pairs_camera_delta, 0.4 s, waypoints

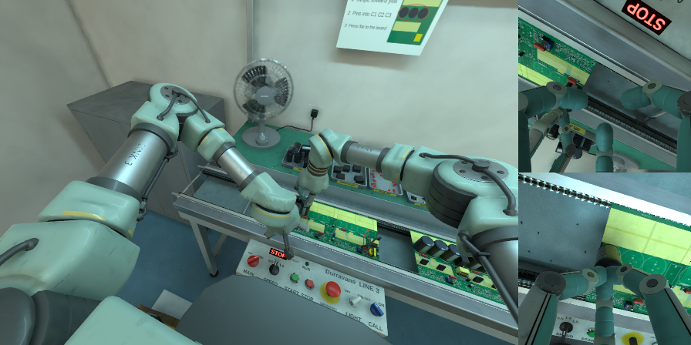R 163 96 684, -5 70 72, 81 44 -38, 0, tips 0 -5 143, 4 4 145, -6 3 145. L 83 155 600, 23 38 89, -76 65 -8, 36, tips 0 26 133, 23 -13 132, -22 -13 133. Base. Head 22 42. Camera 669, 3 -73 -68

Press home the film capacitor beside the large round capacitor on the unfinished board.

R: position x=+0 y=+3 z=+3 rotation rx=+0.0 ry=+0.0 rz=+0.0 thumb thumb_x=+0 thumb_y=+1 thumb_z=-1 index index_x=-6 index_y=-5 index_z=-5 middle middle_x=+6 middle_y=-3 middle_z=-4 | L: position x=+0 y=+0 z=+0 grip=-1 thumb thumb_x=+0 thumb_y=+0 thumb_z=+0 index index_x=+0 index_y=+0 index_z=+0 middle middle_x=+0 middle_y=+0 middle_z=+0 | base forward=+0 left=+0 turn_left=+0.0 | head pan=-0.1 tilt=+0.0
